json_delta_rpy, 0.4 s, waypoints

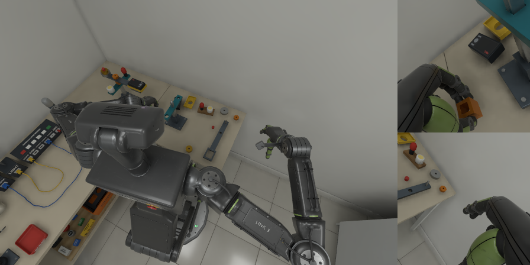R 300 -410 305, 0 0 -100, 97 25 0, 96, tips 15 -12 123, 23 106 124, 6 106 125, -10 40 66, -21 39 60. L 464 232 94, 1 -1 -100, -99 15 -1, 20, tips 15 -27 124, 24 -61 126, 7 -62 125, -10 -41 57, -21 -40 53. Base. Camera -96 -225 1017, 46 14 -88, 27 -96 -1

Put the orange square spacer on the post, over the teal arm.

{"right": {"position": {"x": 0.2, "y": -0.4, "z": -0.2}, "thumb": {"thumb_x": -0.1, "thumb_y": 0.3, "thumb_z": 0.1}, "index": {"index_x": -0.1, "index_y": 0.1, "index_z": 0.0}, "middle": {"middle_x": -0.2, "middle_y": 0.0, "middle_z": 0.0}, "ring": {"ring_x": -0.1, "ring_y": 0.0, "ring_z": -0.2}, "little": {"little_x": 0.2, "little_y": 0.0, "little_z": 0.0}}, "left": {"position": {"x": 4.3, "y": -51.3, "z": 90.7}, "rotation": {"roll": 0.0, "pitch": 0.0, "yaw": -0.8}, "grip": 0.05, "thumb": {"thumb_x": 4.0, "thumb_y": -34.0, "thumb_z": -14.0}, "index": {"index_x": -3.3, "index_y": 18.2, "index_z": -7.3}, "middle": {"middle_x": -1.1, "middle_y": 16.2, "middle_z": -7.9}, "ring": {"ring_x": -0.1, "ring_y": -0.6, "ring_z": -0.6}, "little": {"little_x": 0.0, "little_y": -1.0, "little_z": -0.9}}, "base": {"forward": -0.2, "left": 0.0, "turn_left": 0.0}}
